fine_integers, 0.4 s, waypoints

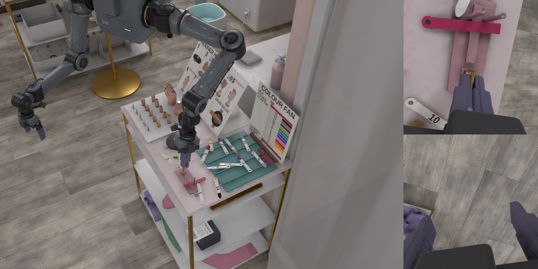R 526 -261 697, 0 0 -100, 0 -100 0, 94. L 418 563 840, 33 7 -94, 82 -51 25, 5. Base. Camera 1297 1164 2097, -60 -36 -71, -51 86 0
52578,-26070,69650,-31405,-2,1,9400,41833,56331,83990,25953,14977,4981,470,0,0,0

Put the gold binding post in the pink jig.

52586,-26080,69658,-31405,-1,0,9400,41315,56187,83904,25962,14978,4974,0,0,2,4
